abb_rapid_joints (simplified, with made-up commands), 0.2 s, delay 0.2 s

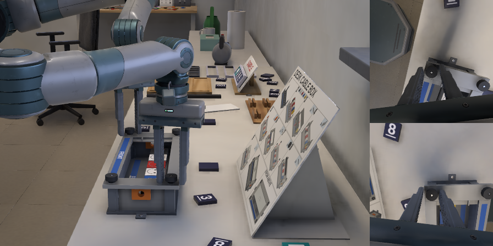R joints 86 49 -86 100 -92 92 150, 614 -305 83, -1 0 -100, -99 17 0, 37. L joints 105 19 -109 117 -84 71 -151, 485 30 83, 0 0 -100, 91 42 0, 37. Torso joints 599. Base. Camera 672 -1434 533, -3 96 -28, 100 3 0
T_ROB_R: MoveAbsJ [86.5,49.4,-86.4,100.3,-92.1,91.5,150.4], v10, fine, tool0;
T_ROB_R: g_MoveTo 36.8;
T_ROB_L: MoveAbsJ [104.5,19.4,-109.0,117.2,-84.0,71.4,-150.6], v10, fine, tool0;
T_ROB_L: g_MoveTo 36.7;
Set_torso [599.1];
Set_base [0.0,0.0,0.0];

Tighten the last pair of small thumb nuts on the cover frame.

T_ROB_R: MoveAbsJ [87.5,49.4,-87.9,100.3,-91.7,90.8,90.9], v30, fine, tool0;
T_ROB_L: MoveAbsJ [106.5,18.6,-111.6,116.9,-82.8,68.8,-91.2], v60, fine, tool0;
Set_base [0.1,0.2,0.0];
